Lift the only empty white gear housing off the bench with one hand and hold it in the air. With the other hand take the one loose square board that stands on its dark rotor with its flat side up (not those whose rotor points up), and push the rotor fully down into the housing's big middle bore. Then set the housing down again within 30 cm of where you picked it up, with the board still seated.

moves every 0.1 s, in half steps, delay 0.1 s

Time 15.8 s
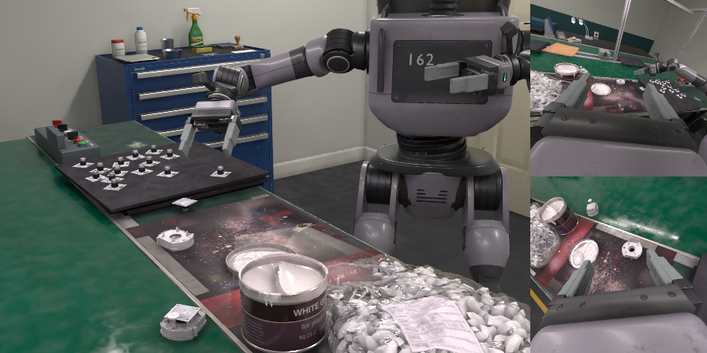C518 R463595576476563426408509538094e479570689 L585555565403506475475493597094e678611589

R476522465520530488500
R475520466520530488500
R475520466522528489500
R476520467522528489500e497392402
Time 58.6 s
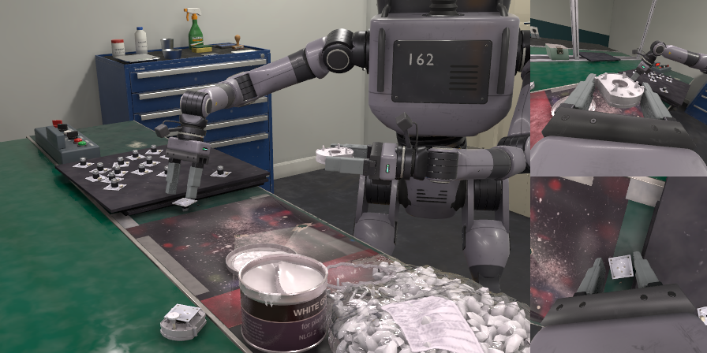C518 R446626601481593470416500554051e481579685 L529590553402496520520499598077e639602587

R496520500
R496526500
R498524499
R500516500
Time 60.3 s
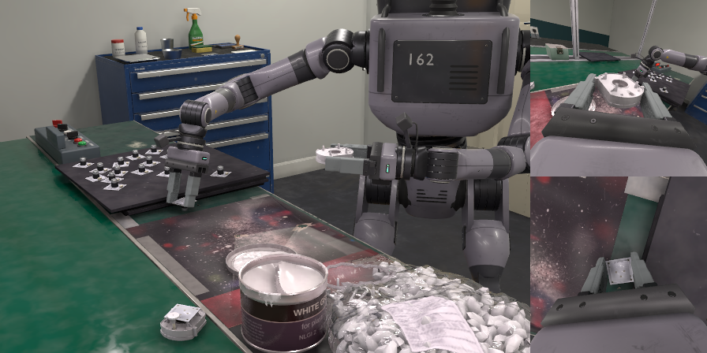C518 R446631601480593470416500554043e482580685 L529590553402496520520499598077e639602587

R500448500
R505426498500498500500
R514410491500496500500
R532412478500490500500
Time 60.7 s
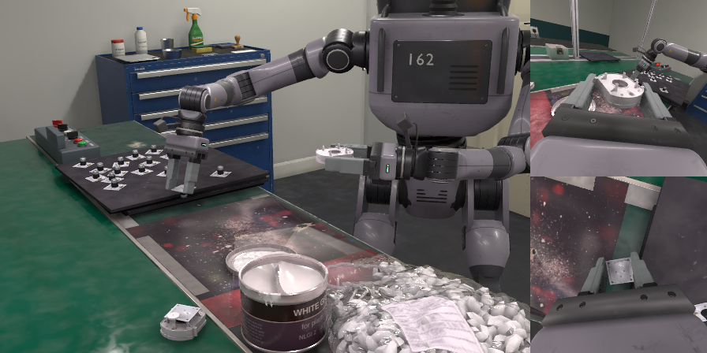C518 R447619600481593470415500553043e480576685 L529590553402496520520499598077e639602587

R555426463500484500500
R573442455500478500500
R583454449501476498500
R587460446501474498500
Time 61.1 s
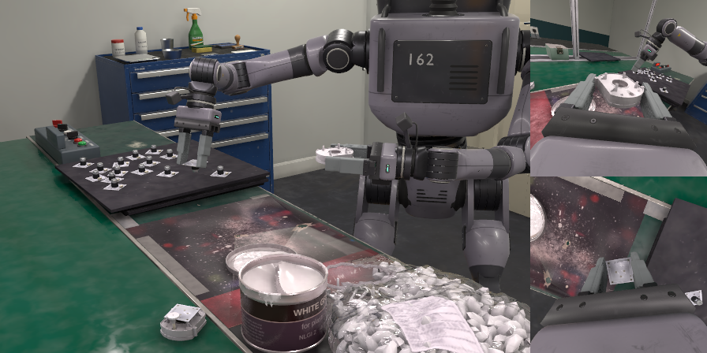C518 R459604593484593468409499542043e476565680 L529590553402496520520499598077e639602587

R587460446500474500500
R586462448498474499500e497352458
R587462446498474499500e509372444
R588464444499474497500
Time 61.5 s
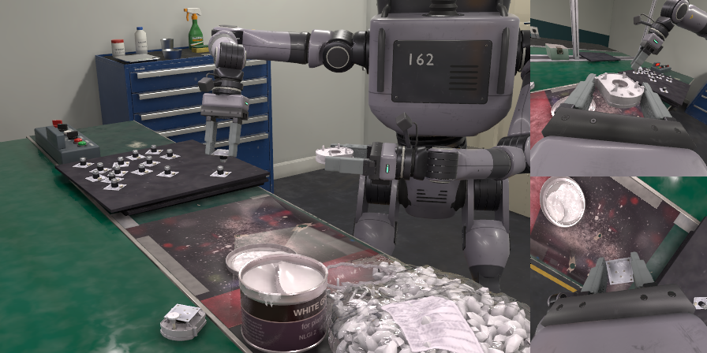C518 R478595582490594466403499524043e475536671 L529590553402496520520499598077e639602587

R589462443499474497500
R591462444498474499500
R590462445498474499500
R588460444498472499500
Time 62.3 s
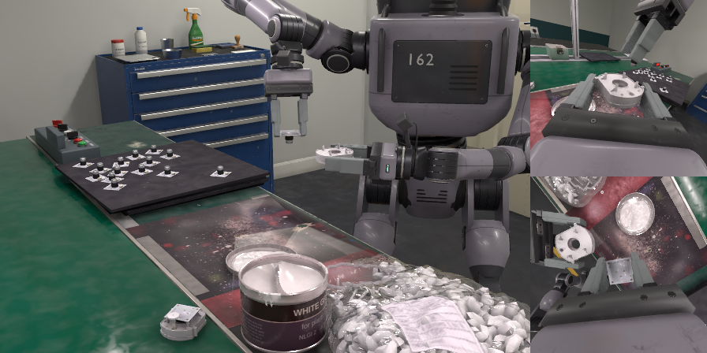C518 R516580560504594466401499486043e488512642 L529590553402496520520499598077e639602587

R585468450500476500500e535486437
R570490458500480500500e524504445
R546520472500486500500e511518458
R524534485499492497500
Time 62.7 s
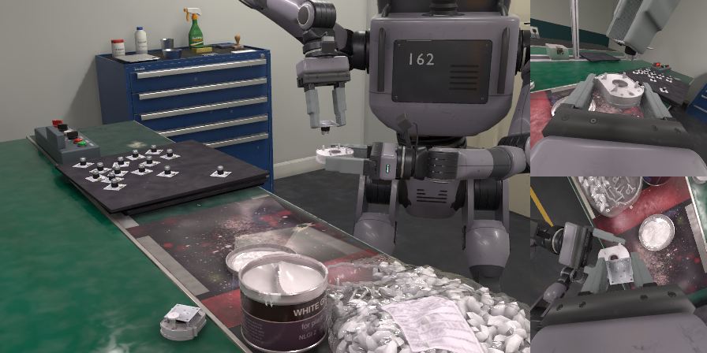C518 R533576551509594467404499470043e494512631 L530590553402496520520499598077e639602587

R509528496
R500518500
hold
hold
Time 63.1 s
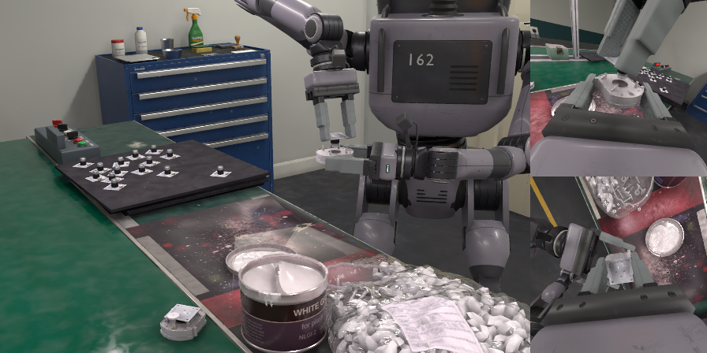C518 R534581549511594467405500468043e494513629 L529590553402496520520499598077e639602587

hold
hold
R500500500
hold
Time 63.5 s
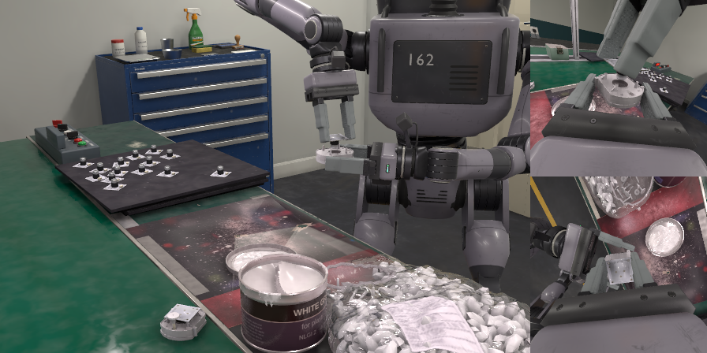C518 R534581549511594467405500468043e494513629 L529590553402496520520499598077e639602587

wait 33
R500502500
R502508501
R502518501
R500522500
R500522500
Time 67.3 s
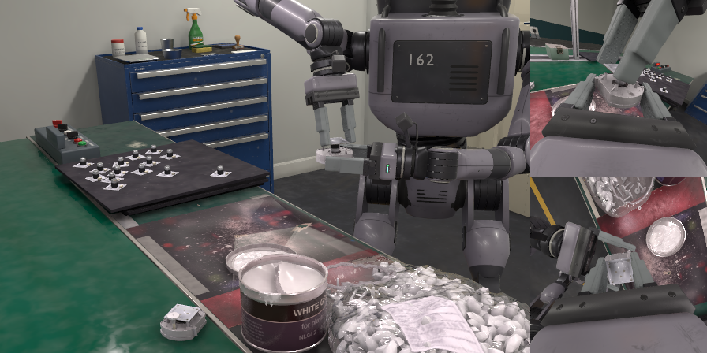C518 R535584549511594467405500468043e494514628 L529590553402496520520499598077e639602587

R500518500
R500512500
R500508500
hold
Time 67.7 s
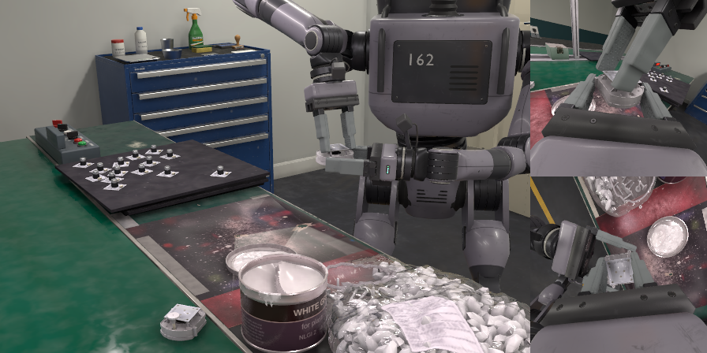C518 R535586549511594467405500468043e494514628 L530591553402496520520499598077e639602587

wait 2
R499502502500500500500
R499500502500500500540
R500500500500500500540
R500502500500500500540
R500502500500500500538
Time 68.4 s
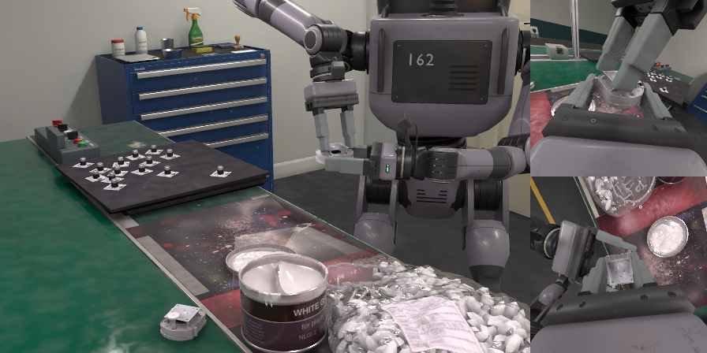C518 R535586549511594467405500468063e494514628 L529590553402496520520500598077e639602587

hold
hold
hold
R499500502500502500500
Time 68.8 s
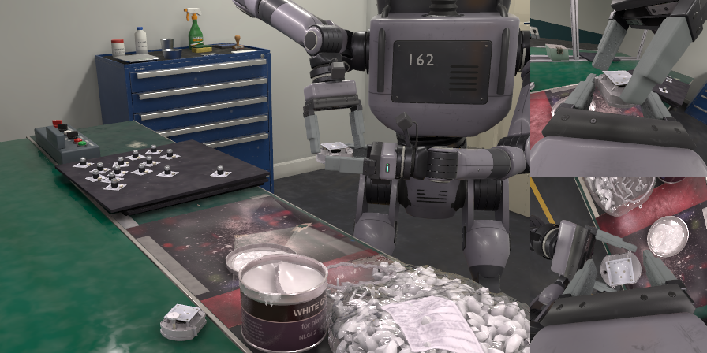C518 R535586549511594467405500468086e494514628 L529590553402496520520499598077e639602587

R498500504500506500500
R497502510500512500500
R495504513500516500500
R494508515500518500500e496498507
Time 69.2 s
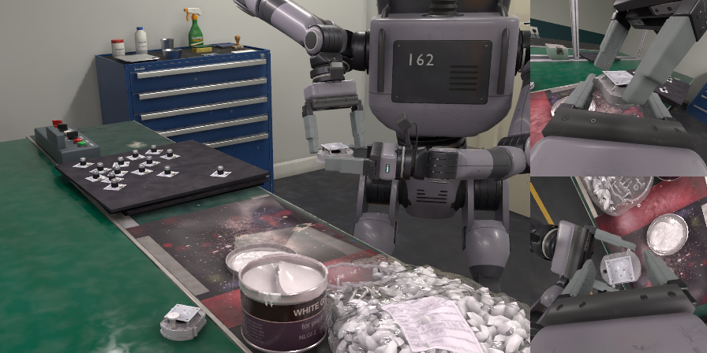C518 R534586551509594466403500474086e494513629 L529590553402496520520499598077e639602587

R496514512500516500500e494506503
R498518508e492512498
R499518502e493514496
R500510500e496510495
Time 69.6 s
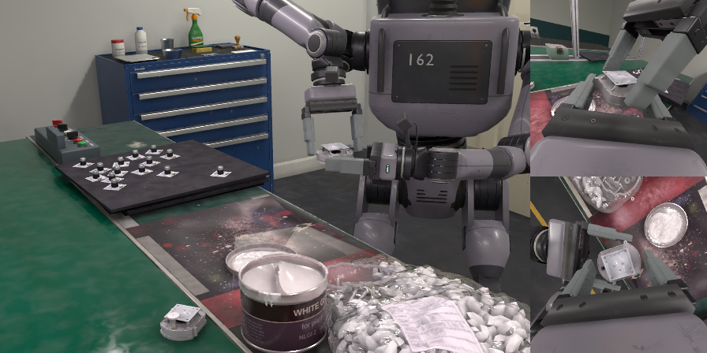C518 R533589553506594465401500483086e492515629 L529590553402496520520499598077e639602587

R500504500e499504497
hold
R500500500500502500483
R500500500
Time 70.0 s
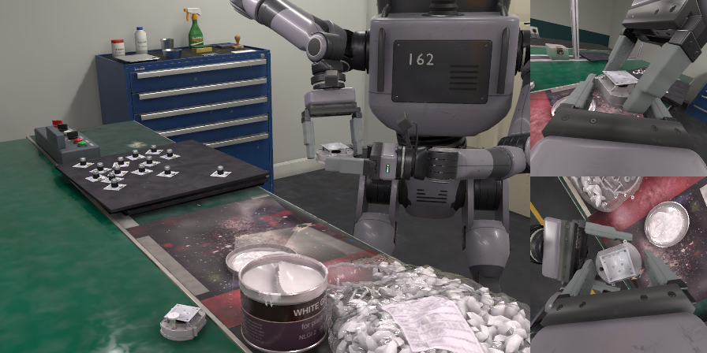C518 R533590553506594465401500483086e492515629 L529590553402496520520499598077e639602587

hold
hold
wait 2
L500500500499500502517
hold
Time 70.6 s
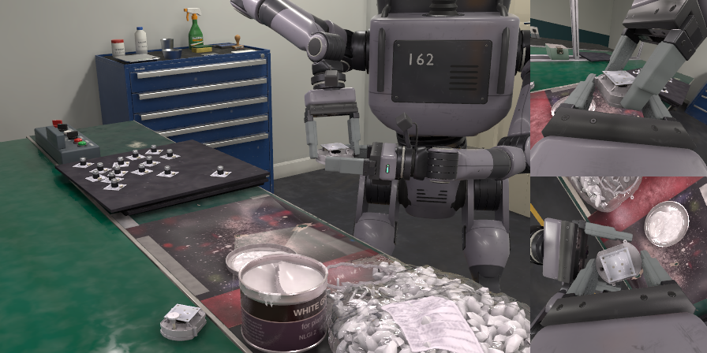C518 R533590553506594465401500484075e492515629 L529590553402496520520499598077e639602587

L500500500500500500500
hold
hold
hold
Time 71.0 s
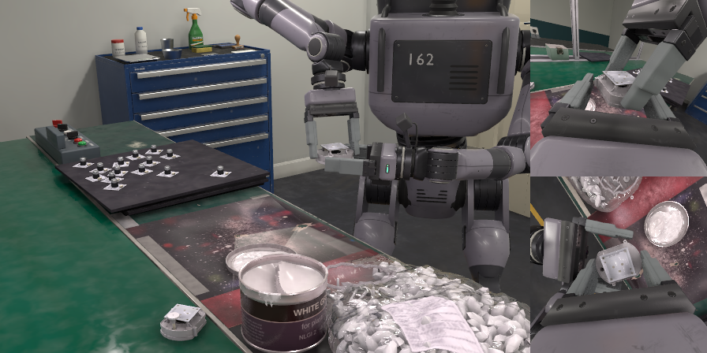C518 R533590553506594465401500484075e492515629 L529590553402496520520499598094e639602587

L503500499
L510500498
R497500501 L521502495
R493502501500504500500 L536502492
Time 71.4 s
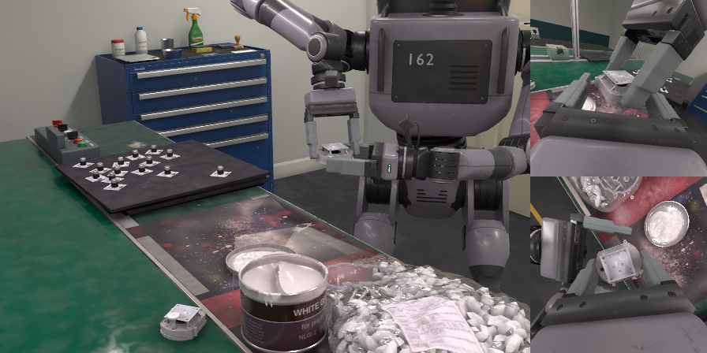C518 R533590553506594465401500484075e492515629 L531590553402496520520500598094e641603587

R486506502500508500500 L553502489
R475510505499516502500 L569504484
R464516508499522502500 L582504482e557526503
R453520512500530500500 L584504481
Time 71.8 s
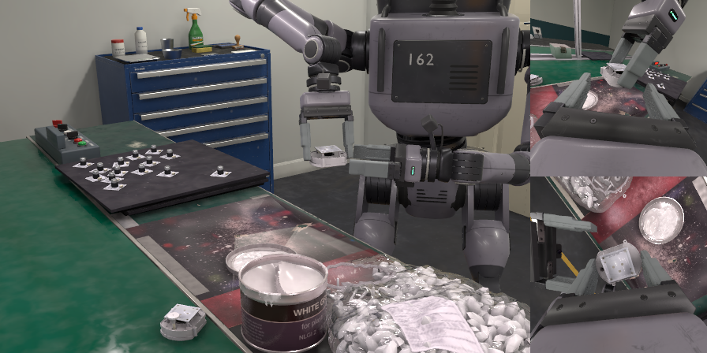C518 R528593554502594465400500494075e491515631 L545591550402496520520500598094e651607587

R444522511500534500500 L579504483
R442524512500536500500e486510513 L566502485
R442526512500536500500 L551502488
R439528513500538500500 L531502492
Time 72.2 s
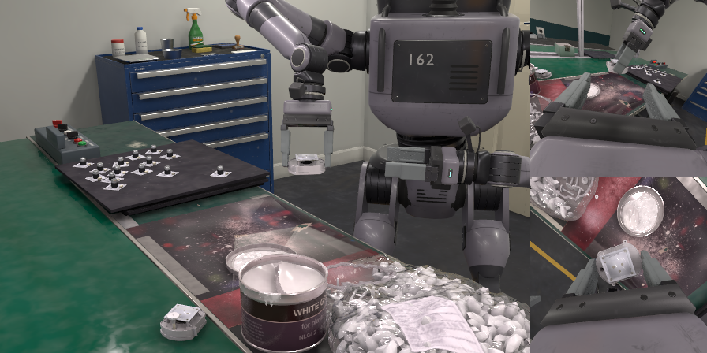C518 R516598556493594466402500520075e488517633 L560591547402496520520500598094e662610588

R441524514499536502500 L518502496
R441524514499536502500
R441524514500536500500
R441526514500536500500
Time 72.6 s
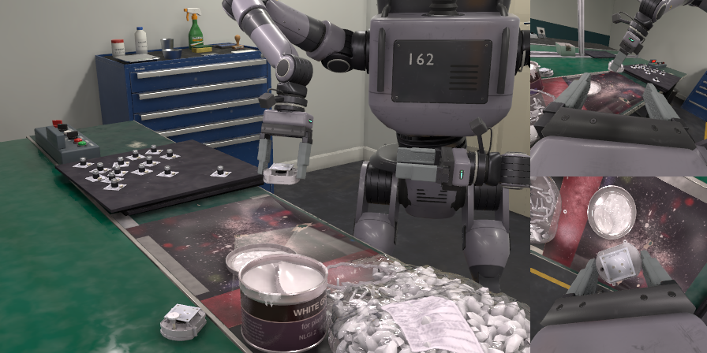C518 R503603559484593468411500546075e487519635 L562592547402496520520500598094e663610588

R442526515500538500500
R442526515500538500500
R442524515500536500500
R441524514499536502500e490518502
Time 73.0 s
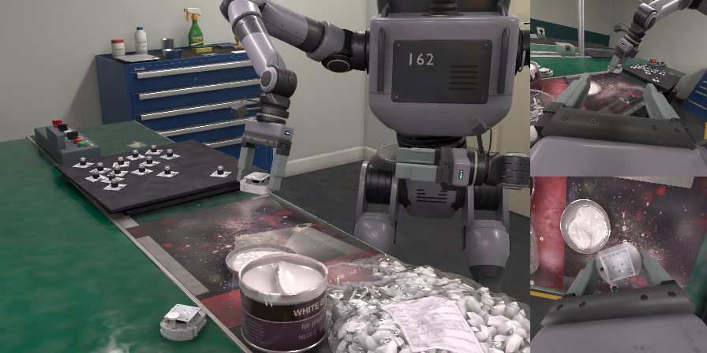C518 R491609562476594474427500568075e485521636 L562592547402496520520500598094e663610588

R442526515499536502500
R442526515500536500500
R442528515500536500500
R445536514500536500500
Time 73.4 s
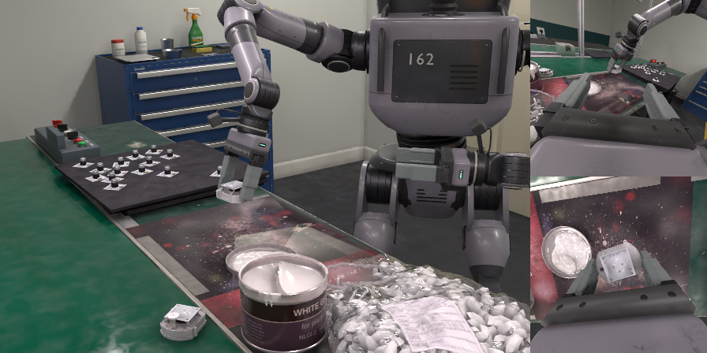C518 R478614565470593481448500585075e484525635 L562592547402496520520500598094e663610588

R453546512499530502500
R469556508499520502500
R484562505500510500500
R494560503
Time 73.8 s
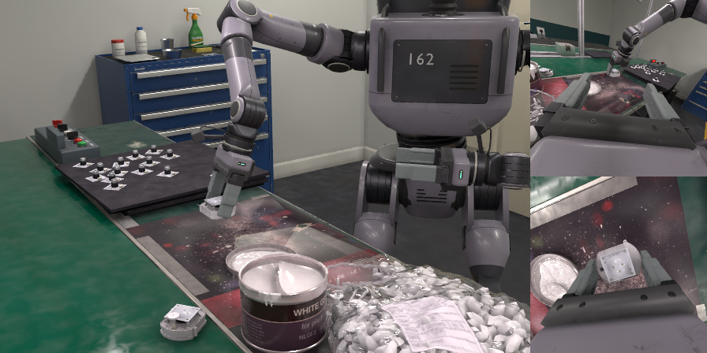C518 R471626566467593486462500593075e484530631 L562592547402496520520500598094e663610588

R500550500
R500534500
R500522500
R500514500
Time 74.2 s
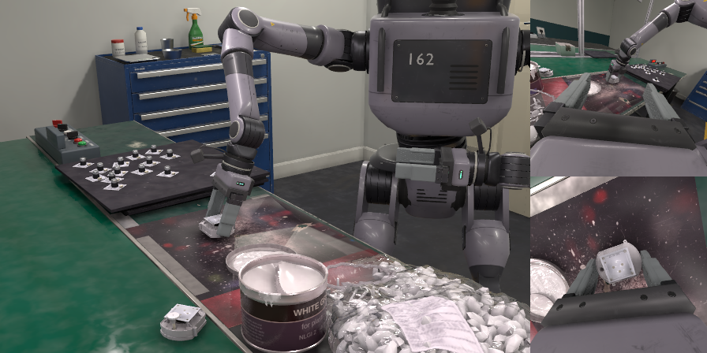C518 R471634566467593486462500593075e484534627 L562592547402496520520500598094e663610588

R500508500
hold
hold
R500500500
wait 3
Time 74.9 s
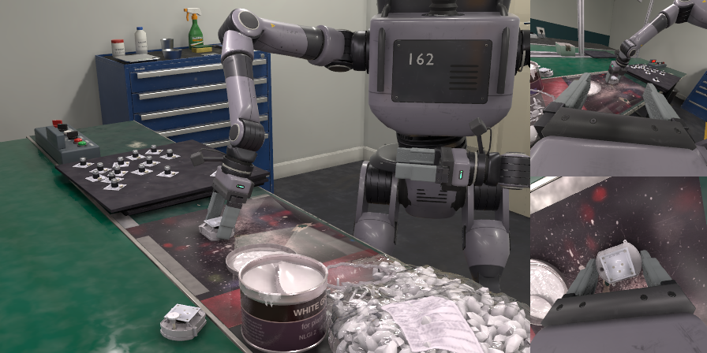C518 R471635566467593486462500593075e485534627 L562592547402496520520500598094e663610588

R500500500500500500516
hold
hold
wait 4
R502496501
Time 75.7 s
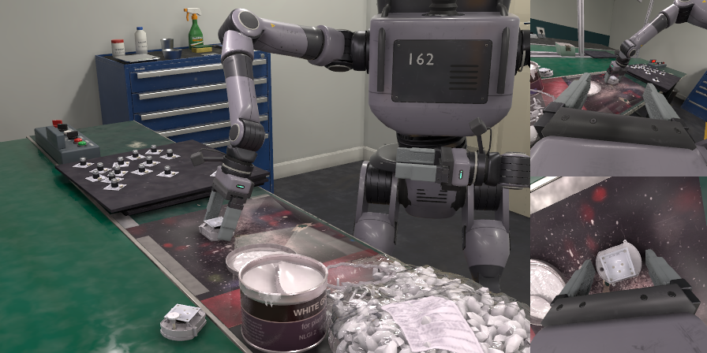C518 R470635566467593486462500593091e485534627 L562592547402496520520500598094e663610588

R502488501
R504470502
R505450503
R512432504
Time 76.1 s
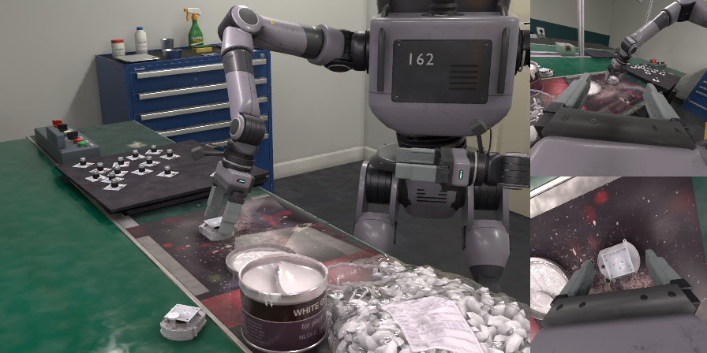C518 R471629567467593486462500593091e484531629 L562592547402496520520500598094e663610588

R515420506
R519416508
R520418508
R519428508
